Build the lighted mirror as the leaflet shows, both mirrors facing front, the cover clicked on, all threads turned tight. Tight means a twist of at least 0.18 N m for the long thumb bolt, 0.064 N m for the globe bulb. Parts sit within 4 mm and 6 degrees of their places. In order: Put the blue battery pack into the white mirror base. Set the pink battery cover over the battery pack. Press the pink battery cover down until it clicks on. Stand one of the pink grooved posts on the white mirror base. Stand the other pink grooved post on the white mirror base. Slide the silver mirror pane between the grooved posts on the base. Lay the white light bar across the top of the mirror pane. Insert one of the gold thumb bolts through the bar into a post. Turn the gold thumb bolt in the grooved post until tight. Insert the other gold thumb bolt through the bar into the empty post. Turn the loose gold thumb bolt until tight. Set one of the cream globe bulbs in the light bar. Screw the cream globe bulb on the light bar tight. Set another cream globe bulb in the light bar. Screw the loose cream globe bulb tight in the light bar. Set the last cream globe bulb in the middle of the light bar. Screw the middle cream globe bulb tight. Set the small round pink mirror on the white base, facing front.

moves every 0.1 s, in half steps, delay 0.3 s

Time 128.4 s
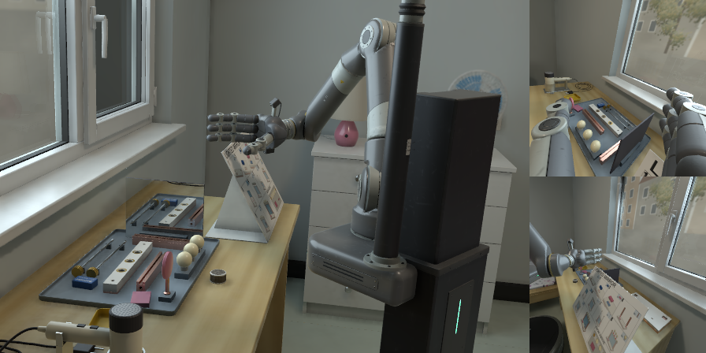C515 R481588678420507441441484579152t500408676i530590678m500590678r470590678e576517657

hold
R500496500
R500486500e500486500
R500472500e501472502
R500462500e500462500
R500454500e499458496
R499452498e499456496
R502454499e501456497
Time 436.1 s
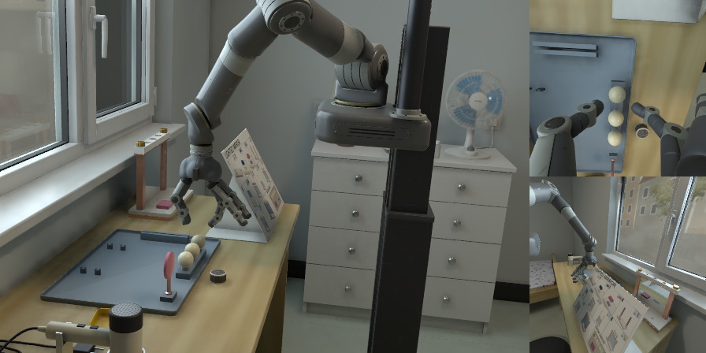C515 R463639654500600500599500486047t500464676i530625657m500534678r470625657e510499604

R500540502
R500536502
R500530500
R500524500
R500518500
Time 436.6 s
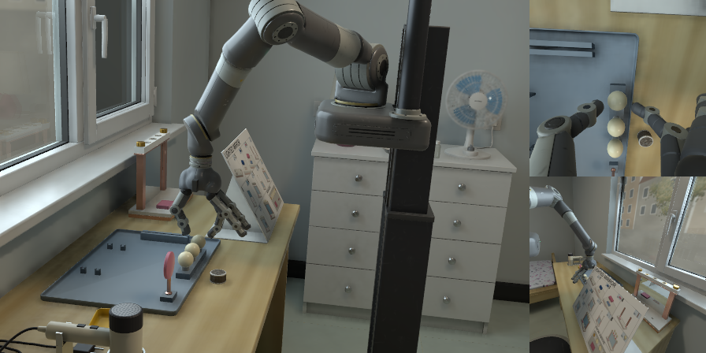C515 R463649654500600499599500485047t500464676i530625657m500534678r470625657e506506604

hold
R500502500
hold
hold
Rt500505500m500494500
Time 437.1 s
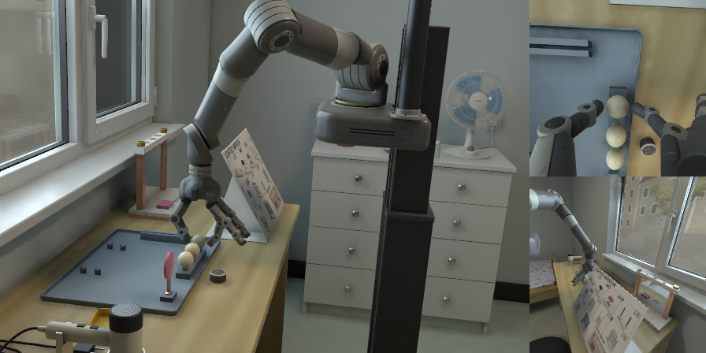C515 R463653654500600499599500485047t500464676i530625657m500534678r470625657e504509604

hold
Rt500505500m500494500
R500500500502500500500t500505500m500494500
R500500500502498500500t500501500m500499500
Rt500503499i500499501m500495498r500499501
R500502500t500506498i500493506m500490497r500494505
Rt500508498m500487496r500493506
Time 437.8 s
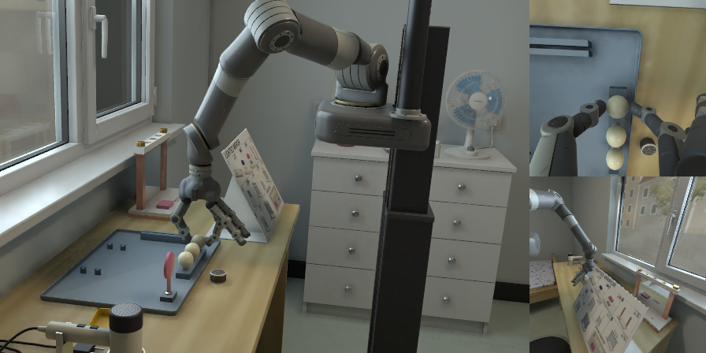C515 R463653654500600500599500485036t500469676i530625657m500528679r470625657e505509604

Rt500508498i500492506r500492506
Rt500508498i500492506r500492506
R500496500i500492506r500492506
R500482500i500492505r500492505
R500462502500500502500i500492505r500492505
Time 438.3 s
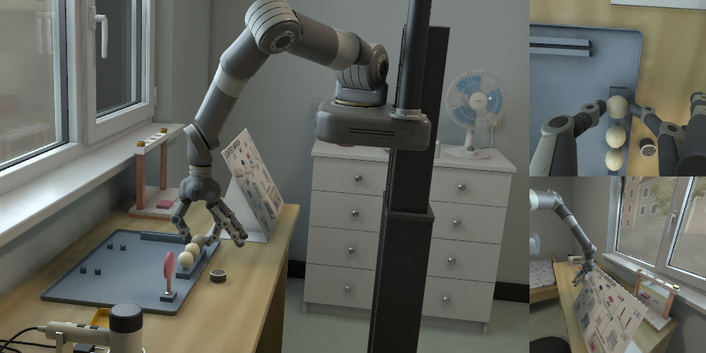C515 R463653654500600500599500486034t500469676i530616664m500527678r470617663e505509604

R498446504500500506500i500492505r500492505e522456499
R492434508500500508500i500492505r500492505e528450497
R479424513501500512500i500492505r500492505
R467418518501500516500i500494503r500492504
R463414522501500520500
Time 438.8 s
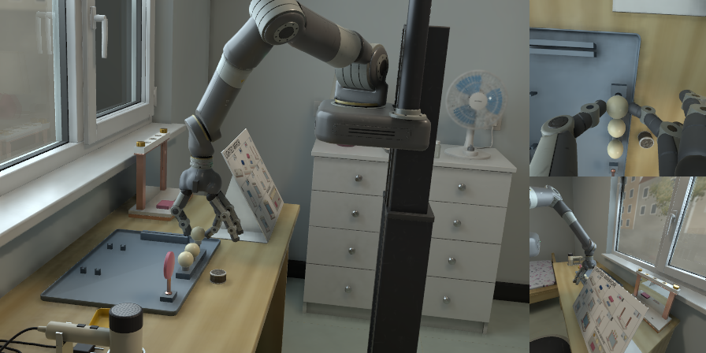C515 R462644654497600500599503486034t500469676i530605672m500527678r470605671e509500604

R461410524501500522500
R461410524501500522500i500498501r500498501
R459410526503500522500
R459412528503500522500e533452518
R459414528501500522500e529456519
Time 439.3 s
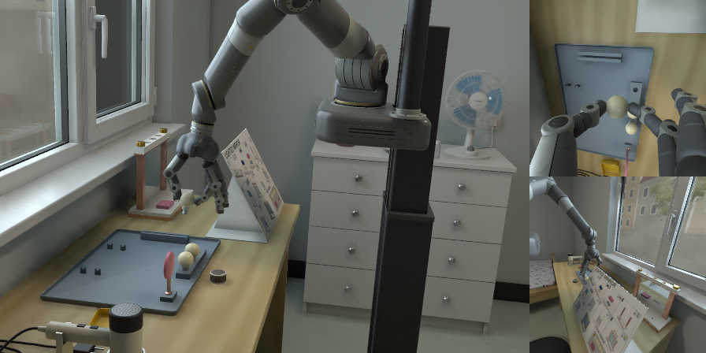C515 R452620660479598501597521487034t500469676i530597675m500527678r470596676e518482608

R454420536501500520500
R452426546501500518500
R447434557501500514500
R447442565502500510500
R446456573502500506500
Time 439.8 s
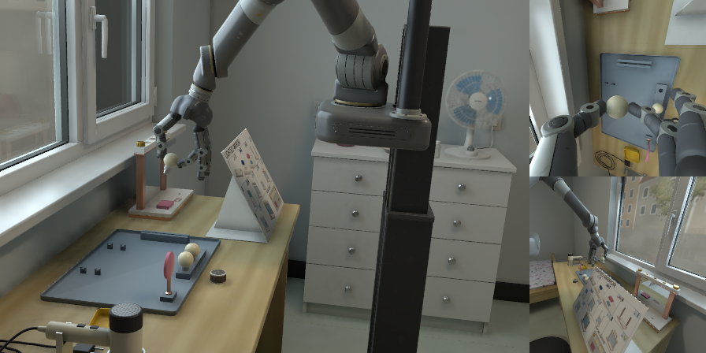C515 R440596668460592502591540487034t500469676i530596676m500527678r470595676e524470615

R444466579
R446478583500500498500
R448488588498500494500
R447494590498500490500
R449498592501500486500e423544554
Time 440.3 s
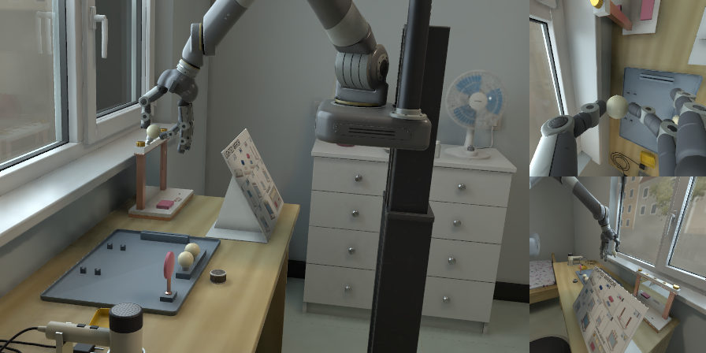C515 R425583688455589503588545488034t500469676i530596676m500527678r470595676e512468628

R449500590501500482500e423552558
R449500590499500480500e425556568
R451500594499500480500
R457502596499500480500
R465506596499500480500
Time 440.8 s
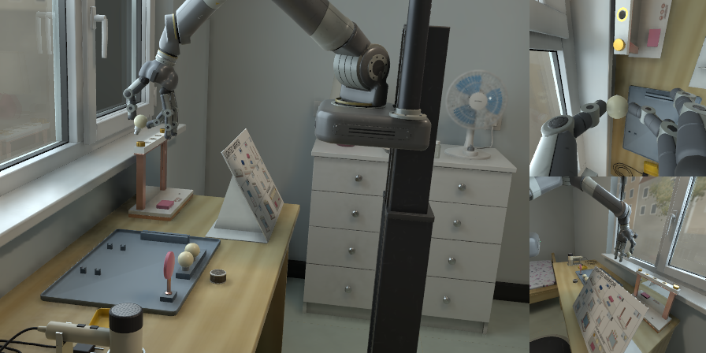C515 R411582713468595502594532488034t500469676i530596676m500527678r470595676e491480645

R477512597499500480500
R496518590499500482500
R514520577499500486500
R525522555500498490500
R530524540500498492500
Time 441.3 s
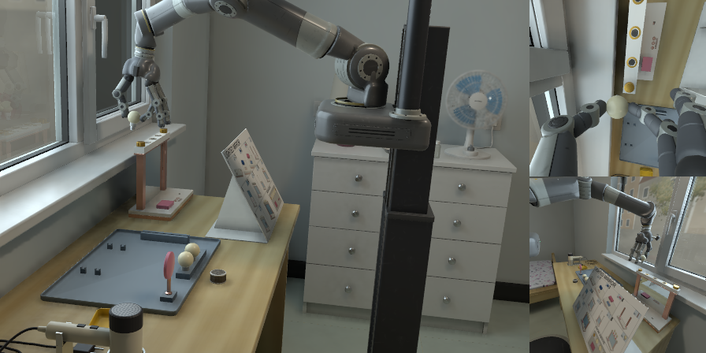C515 R403584740489599501599511487034t500469676i530596676m500527678r470595676e476497672

R523526521500500494500
R513524513500500494500
R506516502
hold
R500498500
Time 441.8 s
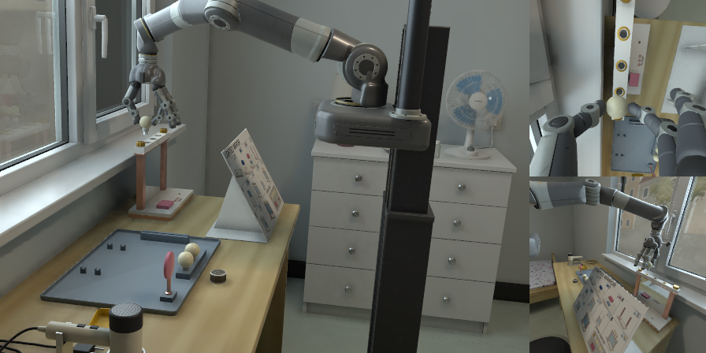C515 R409591752499600500599501488034t500469676i530596676m500527678r470595676e474502680

hold
hold
hold
hold
hold
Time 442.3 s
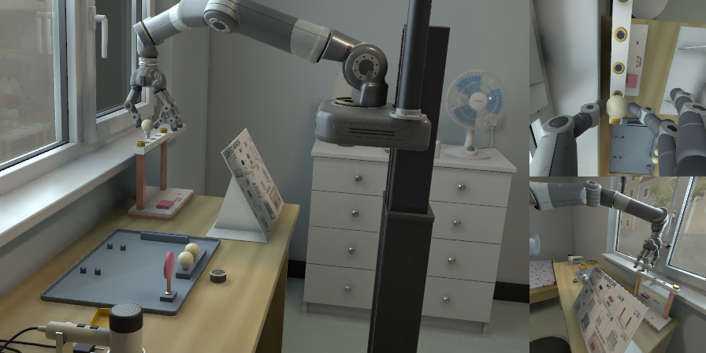C515 R410592752500600500599500488034t500469676i530596676m500527678r470595676e474502680

hold
R500502498
R500506498
R500508498
R500508498
R500508498
R500510500
R500510500
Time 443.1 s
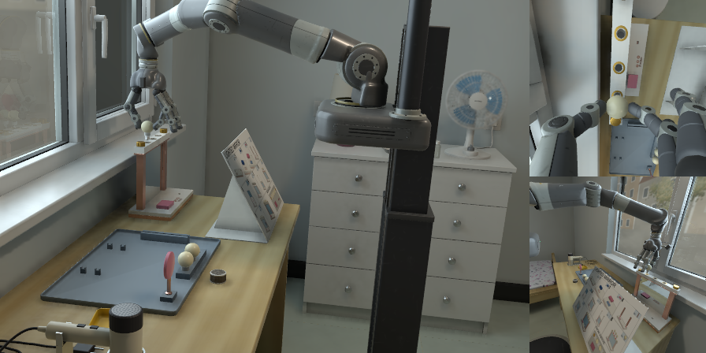C515 R410594752500600500599500488034t500469676i530596676m500527678r470595676e474503680

R500508500
R500506500
hold
hold
hold
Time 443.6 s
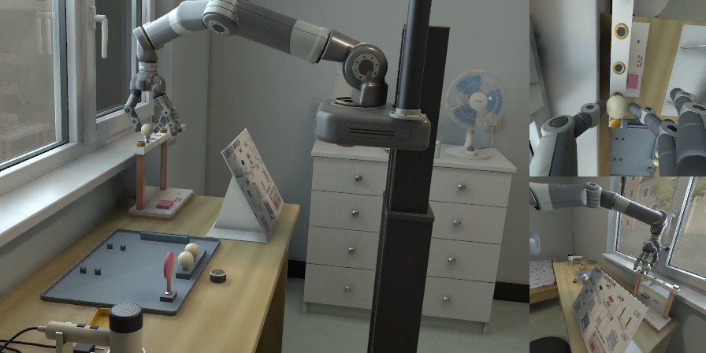C515 R410596752500600500599500488034t500469676i530596676m500527678r470595676e474504680

R500502500500502498500
R500504500
R498504500
R498504500
R500504500500502500500
R500504500500506500500
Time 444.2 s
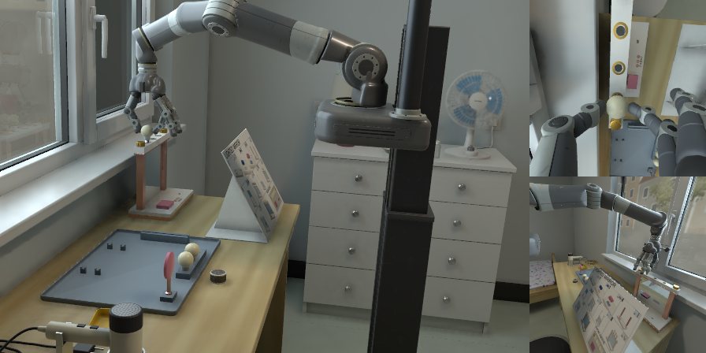C515 R409597752501600500599499487034t500469676i530596676m500527678r470595676e473505680

R500504500500524500500
R500504500500546500500
R500504500500572500500e491530486
R500504500500594500500
R500504500500604500500
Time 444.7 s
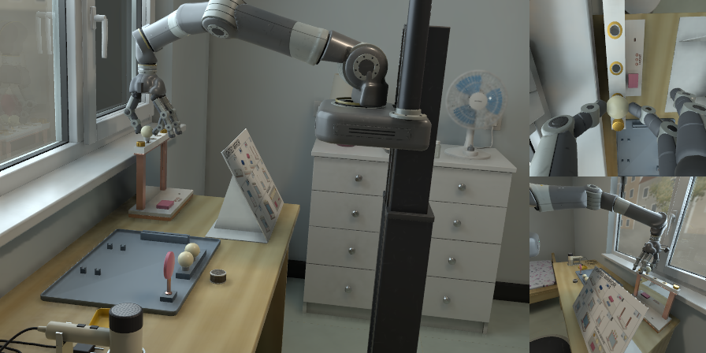C515 R409598752500600500595500468034t500470676i530596676m500527678r470595676e473507680

R500504500500602500500
R500504500500584500500
R500504500500560500500
R500504500500532500500
hold
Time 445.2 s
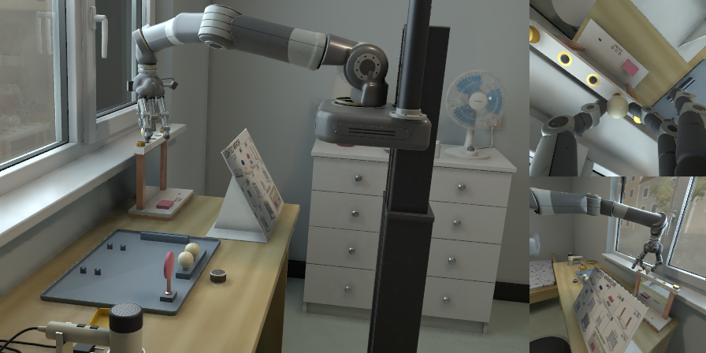C515 R409598752500600500536500407034t500470676i530596676m500527678r470595676e471515676

hold
Rt500506499m500491498
Rt500502499m500497499
Rt500499500m500501500
R500504500498494500500t500498500m500502500
R500504500500476500500t500496500m500503500
R500502500500454500500t500496500m500504500
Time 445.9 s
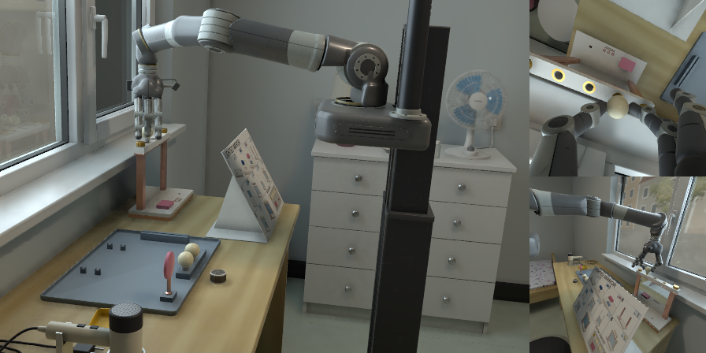C515 R409598752500600500522500403036t500469676i530596676m500528678r470595676e471516675

R500500500500426500500
R500498502500406500500i500514492r500515492e508474508
R500498500500398500500i500517490m500501500r500519489
R500498498500394500500i500516490r500519489
R500498500500394500500i500516489r500515489
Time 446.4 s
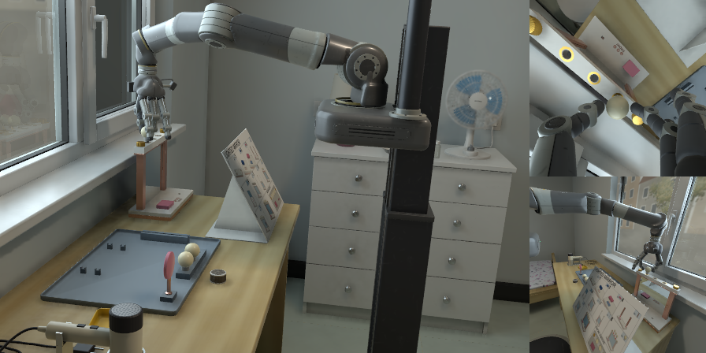C515 R409598752500600500570500428044t500465676i530598675m500533678r470598675e471512677

R502500500500396500500i500513490r500511491
R500500500500396500500i500509492r500508493
R500500500500396500500
R500498500500396500500i500505496e509478516
R502498500500396500500i500505496
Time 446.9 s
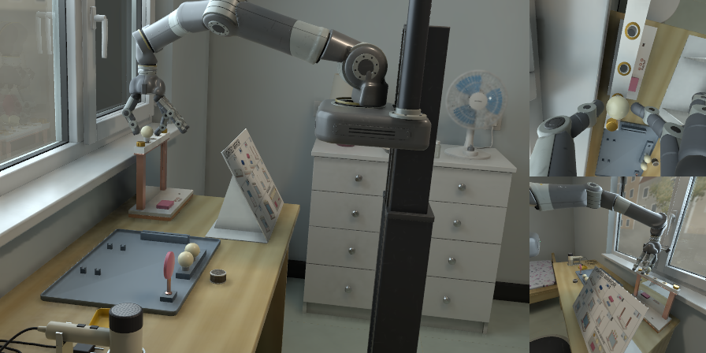C515 R409598752500600500598500522045t500465676i530621661m500533678r470622659e474503682

R500500498500396500500r500501499
R500500500500398500500i500503497
R500500502500398500500
R500500500500396500500
R500498498500396500500
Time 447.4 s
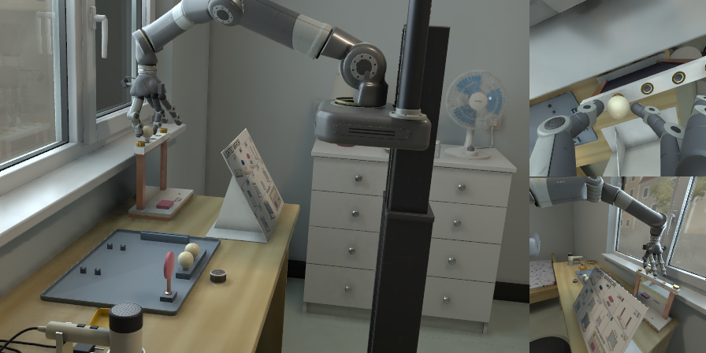C515 R409598752500600500534500594045t500465676i530624658m500533678r470624657e477496688

R500498500500396500500
R500500502500396500500
R500500500500396500500
R502500500500396500500e511490523
R502500500500398500500
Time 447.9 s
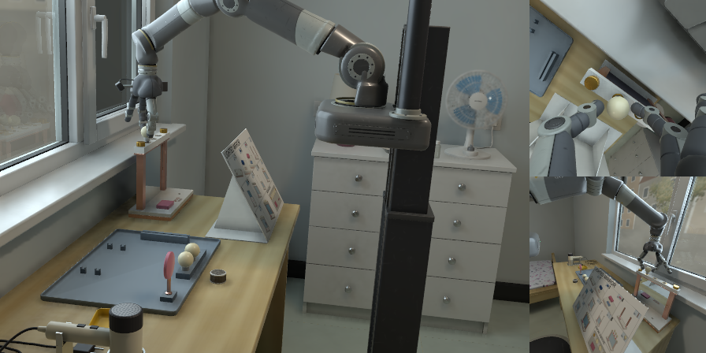C515 R409598752500600500438500578045t500465676i530624657m500533678r470625657e481491696

R500500500500398500500
R500498500500396500500
R500500500500396498500
R500500500500396498500
R500500500500396500500
